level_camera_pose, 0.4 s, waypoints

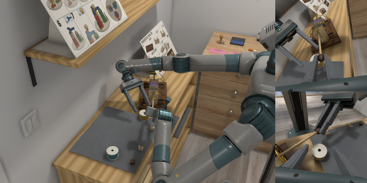R 28 1000 1277, 44 67 -60, -81 1 -59, 84. L 86 986 1222, -14 54 83, 94 33 -6, 21. Base. Camera 1894, 0 57 82, 100 0 0
R507750569544567440419501441084 L521747556486554583594533494021 B500500500

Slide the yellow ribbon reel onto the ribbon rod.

R510761567543567440419500441084 L521747556486554583594533494000
